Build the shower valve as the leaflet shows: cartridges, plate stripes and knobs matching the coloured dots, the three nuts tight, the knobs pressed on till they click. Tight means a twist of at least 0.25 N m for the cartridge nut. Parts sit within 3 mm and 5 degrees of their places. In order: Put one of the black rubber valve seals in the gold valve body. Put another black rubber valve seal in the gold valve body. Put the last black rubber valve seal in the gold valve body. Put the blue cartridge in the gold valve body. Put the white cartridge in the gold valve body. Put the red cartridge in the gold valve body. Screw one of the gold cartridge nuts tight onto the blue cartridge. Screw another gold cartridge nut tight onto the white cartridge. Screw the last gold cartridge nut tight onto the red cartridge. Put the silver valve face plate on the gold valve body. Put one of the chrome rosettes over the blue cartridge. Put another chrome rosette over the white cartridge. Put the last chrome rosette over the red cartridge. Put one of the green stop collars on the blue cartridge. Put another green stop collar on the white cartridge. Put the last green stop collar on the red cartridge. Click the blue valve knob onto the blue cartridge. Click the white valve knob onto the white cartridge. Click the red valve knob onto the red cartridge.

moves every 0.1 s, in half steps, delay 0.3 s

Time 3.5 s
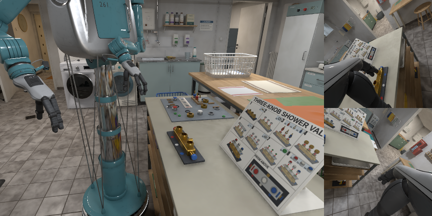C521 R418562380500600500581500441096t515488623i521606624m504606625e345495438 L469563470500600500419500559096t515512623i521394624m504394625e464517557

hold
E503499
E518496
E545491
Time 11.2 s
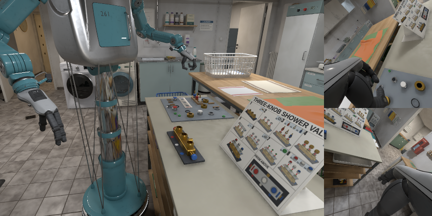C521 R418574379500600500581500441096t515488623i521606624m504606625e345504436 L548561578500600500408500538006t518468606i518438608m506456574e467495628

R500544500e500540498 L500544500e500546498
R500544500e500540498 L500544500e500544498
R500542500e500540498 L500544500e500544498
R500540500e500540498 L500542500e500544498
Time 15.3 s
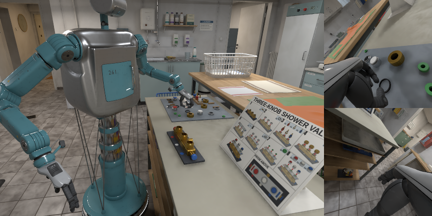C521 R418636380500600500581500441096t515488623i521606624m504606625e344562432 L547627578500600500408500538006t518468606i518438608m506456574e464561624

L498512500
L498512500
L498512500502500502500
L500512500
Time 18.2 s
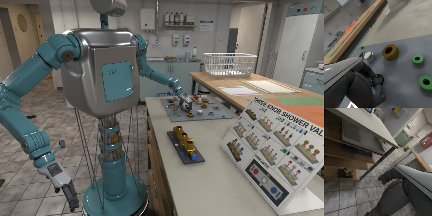C521 R418636380500600500581500441096t515488623i521606624m504606625e344562432 L546634578500600500408500538000t518461607i519447608m506457574e464564622

L500488500t500497498m500500497
L502474498t500497499i500503498m500500497
L509460481m500500497
L520452457502502502500m500500497
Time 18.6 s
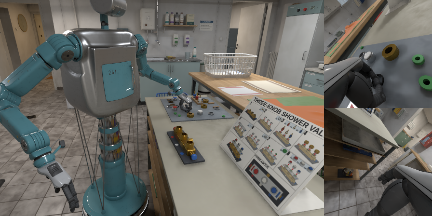C521 R418636380500600500581500441096t515488623i521606624m504606625e344562432 L546634578500600500408499538000t518462606i519448608m506456571e464564622

L531456429505504503500
L536462408503504506500
L536468396503504508500m500499499
L534474392505504507500i501504498m500499499
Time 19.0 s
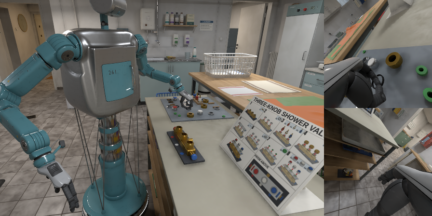C521 R418636380500600500581500441096t515488623i521606624m504606625e344562432 L548626574499600501408499539000t518462606i519448608m506456567e467564622

L529478391505506505500
L525480390503506506500m500500499
L519484388503504508500
L512486385503504508500
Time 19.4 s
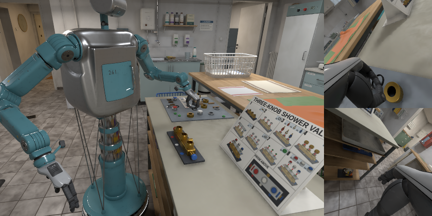C521 R418636380500600500581500441096t515488623i521606624m504606625e344563432 L555620553494600504409493541000t518462606i519448608m507456566e484570613

L508486384503506506500
L502486385503506506500
L494488386503506508500
L488490387503506508500
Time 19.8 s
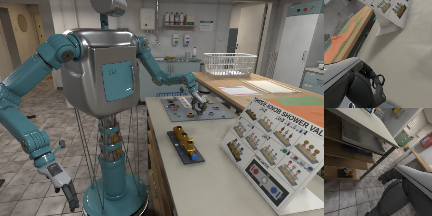C521 R418636380500600500581500441096t515488623i521606624m504606625e344563432 L559616530489599508411487544000t518462606i520449608m507456565e499576594

L482490387503506508500
L476490388503504506500
L471492389503504506500
L467494392503506508500
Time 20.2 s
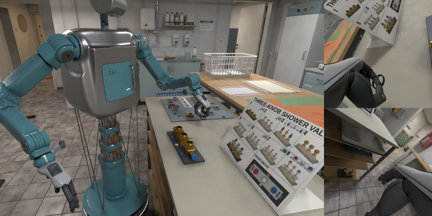C521 R418636380500600500581500441096t515488623i521606624m504606625e344563432 L559614506485598511414481547000t518462606i520449608m507456565e508579572

L461494392503506508500e506476410
L455494395503504506500e516464423
L450496398503504506500e512462426
L446498402501504508500e495466420
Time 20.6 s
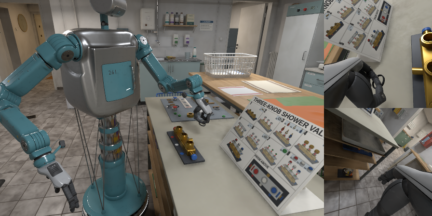C521 R418636380500600500581500441096t515488623i521606624m504606625e344563432 L553612482480597514417475550000t518462606i520449608m507456565e510577551

L445498409501504508500
L448498416501504506500
L457502437e485474448
L470504460500502502500e498478470
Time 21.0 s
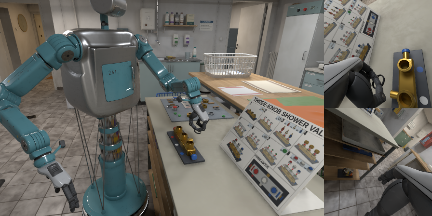C521 R418636380500600500581500441096t515488623i521606624m504606625e344563432 L542611461475595518420469551000t518462606i520449608m507456565e511569533

L487512482e504488487
L497516494e504496499
L500512500
L500504502
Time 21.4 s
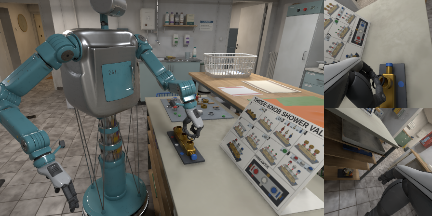C521 R418636379500600500581500441096t515488623i521606624m504606625e344563432 L534611448473594519422467553000t518462606i520449608m507456565e508563521

hold
hold
L506500501
L510500501
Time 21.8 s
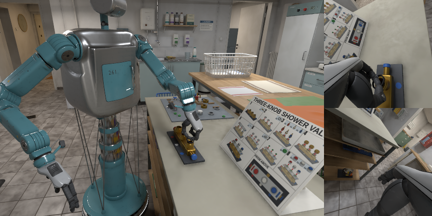C521 R418636380500600500581500441096t515488623i521606624m504606625e344563432 L532614446472594519422466553000t518462606i520449608m507456565e509563521

L508504501
L502506500e506494503
L498508500e509494505
L498510502e507498505
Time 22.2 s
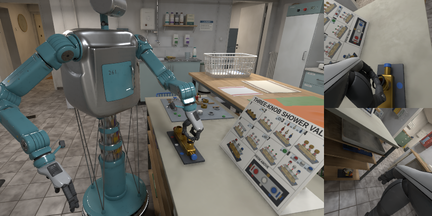C521 R418636380500600500581500441096t515488623i521606624m504606625e344563432 L534614446472594519422466553000t518462606i520449608m507456565e509562521

L497516505
L495518505
L493512505
L493506505
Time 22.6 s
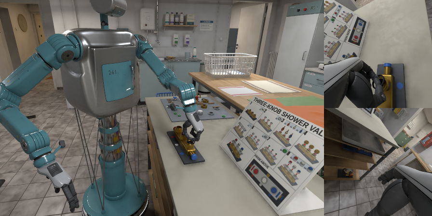C521 R418636380500600500581500441096t515488623i521606624m504606625e344563432 L534616446472594519422467553000t518462606i520449608m507456565e510562522

L496502503
hold
hold
Lt500498499i500502498
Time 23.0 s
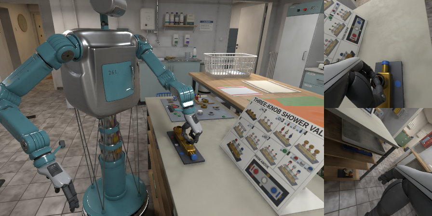C521 R418636380500600500581500441096t515488623i521606624m504606625e344563432 L532618447473594519422467553000t518462606i520449608m507456565e510563523

L500500500t500499500i500501500
L500498500t500501500i500499500
L500496500t500502500i500498500
L500492500t500503500i500497500
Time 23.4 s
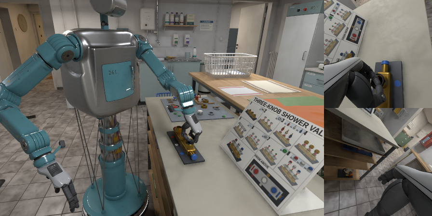C521 R418636380500600500581500441096t515488623i521606624m504606625e344563432 L532618447472594519422467553000t518462606i519449608m507456565e510563523

L502486500t500508500i499490500m500501504
L502480500t500506500m500500506
L502478500t500503500m500500506
L507482505500502500500i499498500m500500505
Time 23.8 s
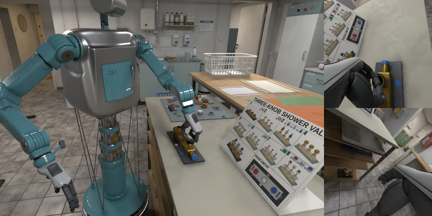C521 R418636380500600500581500441096t515488623i521606624m504606625e344563432 L532617447472594519422466553000t518464607i519446608m507456565e510563523

L516488516498504500500m500500504
L535494536496510501500
L554496551494516501500
L568498565492520501500
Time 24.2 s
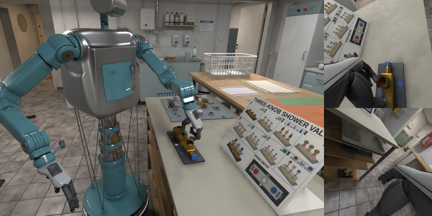C521 R418636379500600500581500441096t515488623i521606624m504606625e344563432 L533613448473594519423467554006t518469607i518438608m507456572e511562523

L573500577490522501500
L572502583490524501500
L570500585492526499500
L567500588492526499500e530490583
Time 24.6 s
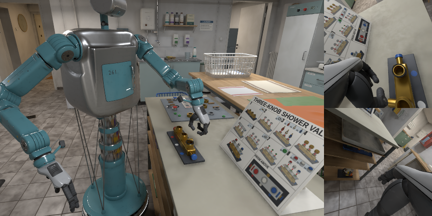C521 R418636380500600500581500441096t515488623i521606624m504606625e344562432 L545612460475595518430469564007t518469607i518438608m507456574e517564534

L563502592490528501500
L558502595490528501500
L554502598490528499500
L548502600490530499500
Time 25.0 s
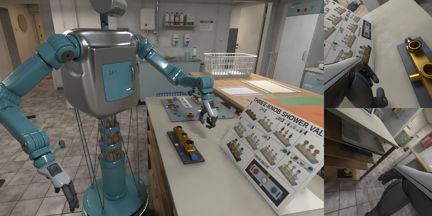C521 R418636380500600500581500441096t515488623i521606624m504606625e344563432 L558612476478596516441474577007t518469607i518438608m507456574e524564552

L543502603490532499500
L535504606492532499500
L527504607492532499500
L517504609492534499500
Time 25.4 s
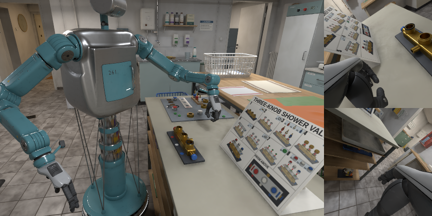C521 R418636380500600500581500441096t515488623i521606624m504606625e344563432 L571613499481597512462481591007t518469607i518438608m507456574e526562568

L509504610492534497500
L501504611492534497500
L493504612492534499500
L483506609492534499500
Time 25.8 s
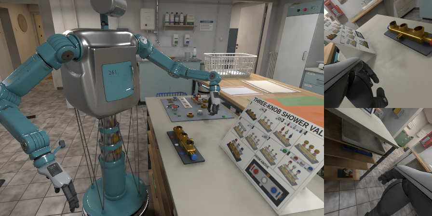C521 R418636380500600500581500441096t515488623i521606624m504606625e344563432 L576613522485598510485488598007t518469607i518438608m507456574e526559581

L475508609494534497500
L466506606495532497500
L460506604495532497500
L453508601494532497500
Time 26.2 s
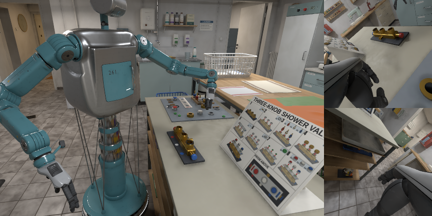C521 R418636380500600500581500441096t515488623i521606624m504606625e344563432 L574614545489599507509494599007t518469607i518438608m507456574e522556594

L449508598494530499500
L442508595496528499500
L438510593497528496500e468448559
L434510592497528496500e469442555
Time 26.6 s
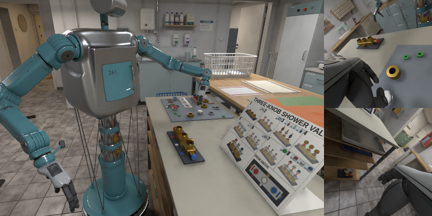C521 R418636380500600500581500441096t515488623i521606624m504606625e344563432 L565616567494600504531498595007t518469607i518438608m507456574e516551607

L431510588496528499500e462458546
L429514583496526499500e453482539
L426516581498524498500e444494536
L435518570500520498500e450498529
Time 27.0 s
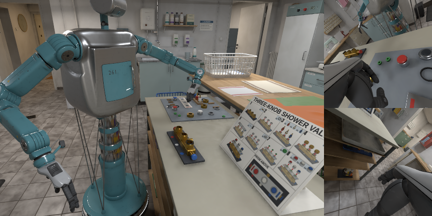C521 R418636380500600500581500441096t515488623i521606624m504606625e344562432 L552618586498600502550499587007t518469607i518438608m507456574e509541620

L447520554500516498500
L468522533500510500500
L486522514
hold
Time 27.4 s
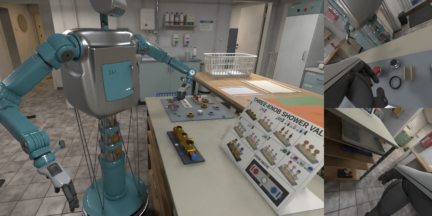C521 R418636380500600500581500441096t515488623i521606624m504606625e344562432 L539620600500600500562500578007t518469607i518438608m507456574e498538627

hold
L500500500
hold
L500502500
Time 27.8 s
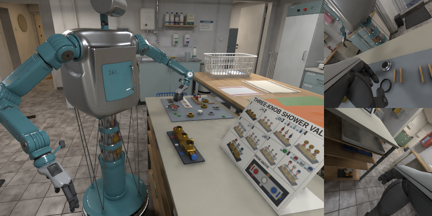C521 R418636380500600500581500441096t515488623i521606624m504606625e344562432 L535624604500600500566500575007t518469607i518438608m507456574e495540628

L500510500
L500520498
L500532498
L500540498
L500536498
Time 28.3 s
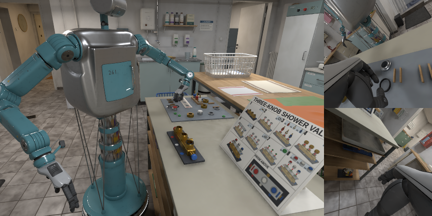C521 R418636380500600500581500441096t515488623i521606624m504606625e344562432 L535626604500600500566500575007t518469607i518438608m507456574e495541628

L498524498
L500512500
L500504500
hold
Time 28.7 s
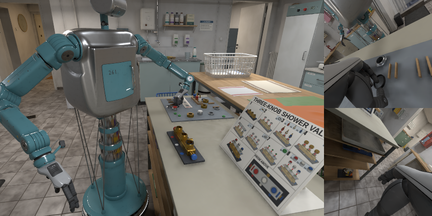C521 R418636380500600500581500441096t515488623i521606624m504606625e344562432 L535633604499600500566500575007t518469607i518438608m507456574e497546625

hold
Lt500495500i501505500
hold
Li501506500
Lt500498500i500505500
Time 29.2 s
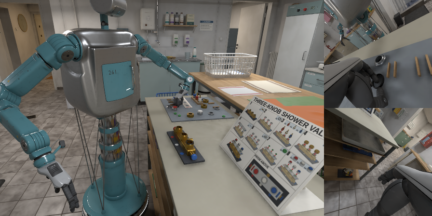C521 R418636380500600500581500441096t515488623i521606624m504606625e344562432 L535634604500600500566500575006t518468607i518438608m507456574e497547625

Li500505500
Lt500499500i500505500
Lt500498500
L500502500t500496500i500502499
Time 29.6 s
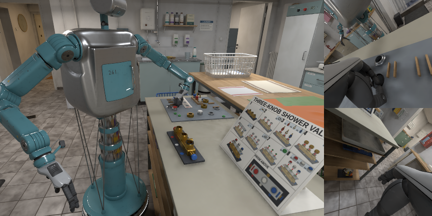C521 R418636380500600500581500441096t515488623i521606624m504606625e344562432 L535634604500600500566500575000t518463607i519445608m507456574e497547625

Lt500496500
Lt500499499i500503498
Lt500498498i501505497m500500497
hold
Lt501497498m500500497
L500490500m500500497
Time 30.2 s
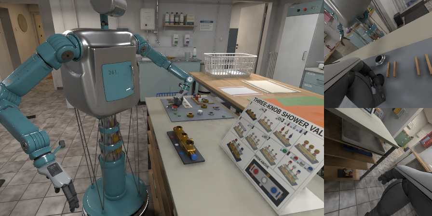C521 R418636380500600500581500441096t515488623i521606624m504606625e344562432 L535634604500600500566500575000t517462607i519448608m507456574e497547625

L500472500m500500497
L503456490
L506448473502500498500m500500497
L513450448504500497500
